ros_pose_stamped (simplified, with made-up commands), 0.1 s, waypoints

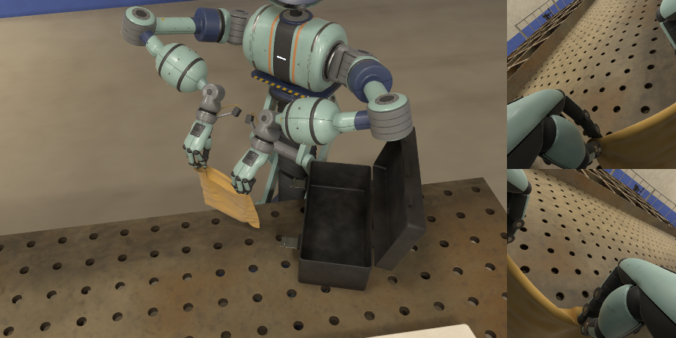R 479 -40 228, 2 0 -100, 100 8 2, 0, tips 14 39 124, 23 45 124, 6 50 126, -10 43 56. L 480 127 226, 1 -1 -100, -100 5 -1, 0, tips 19 -49 120, 26 -58 126, 4 -42 120, -10 -43 56. Camera 1162 731 1212, -54 -45 -71, -61 79 -4
right_pose: {position: {x: 0.4790, y: -0.0395, z: 0.2281}, orientation: {x: 0.679, y: 0.734, z: 0.009, w: 0.008}}
right_gripper: {position: 0.0000}
right_thumb: {thumb_x: 0.0139, thumb_y: 0.0392, thumb_z: 0.1244}
right_index: {index_x: 0.0231, index_y: 0.0447, index_z: 0.1238}
right_middle: {middle_x: 0.0059, middle_y: 0.0497, middle_z: 0.1258}
right_ring: {ring_x: -0.0102, ring_y: 0.0430, ring_z: 0.0555}
left_pose: {position: {x: 0.4802, y: 0.1270, z: 0.2257}, orientation: {x: -0.688, y: 0.726, z: -0.006, w: 0.003}}
left_gripper: {position: 0.0000}
left_thumb: {thumb_x: 0.0191, thumb_y: -0.0490, thumb_z: 0.1203}
left_index: {index_x: 0.0256, index_y: -0.0585, index_z: 0.1262}
left_middle: {middle_x: 0.0043, middle_y: -0.0420, middle_z: 0.1197}
left_ring: {ring_x: -0.0099, ring_y: -0.0427, ring_z: 0.0557}

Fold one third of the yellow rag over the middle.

right_pose: {position: {x: 0.5371, y: -0.0461, z: 0.2011}, orientation: {x: 0.679, y: 0.734, z: 0.009, w: 0.008}}
right_gripper: {position: 0.0002}
right_thumb: {thumb_x: 0.0187, thumb_y: 0.0706, thumb_z: 0.1089}
right_index: {index_x: 0.0184, index_y: 0.0329, index_z: 0.1180}
right_middle: {middle_x: 0.0045, middle_y: 0.0337, middle_z: 0.1161}
right_ring: {ring_x: -0.0102, ring_y: 0.0422, ring_z: 0.0562}
left_pose: {position: {x: 0.5375, y: 0.1216, z: 0.1991}, orientation: {x: -0.688, y: 0.726, z: -0.007, w: 0.003}}
left_thumb: {thumb_x: 0.0193, thumb_y: -0.0672, thumb_z: 0.1102}
left_index: {index_x: 0.0205, index_y: -0.0398, index_z: 0.1183}
left_middle: {middle_x: 0.0049, middle_y: -0.0393, middle_z: 0.1174}
left_ring: {ring_x: -0.0098, ring_y: -0.0411, ring_z: 0.0570}
